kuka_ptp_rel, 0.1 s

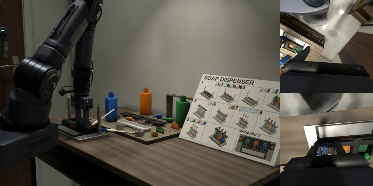R joints -5 38 0 120 -41 30 70, 382 -167 835, -1 1 -100, 47 88 0, 54. L joints -25 -8 -8 110 -20 84 20, 312 230 1123, 0 0 -100, 0 100 0, 110. Torso joints 519. Base. Camera -790 -903 1192, 92 37 -16, 37 -93 0

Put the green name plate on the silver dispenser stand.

R: PTP_REL {A1 0.08, A2 -0.68, A3 0.41, A4 -0.05, A5 0.51, A6 0.76, A7 -0.43}
R: GRIP(60.2)
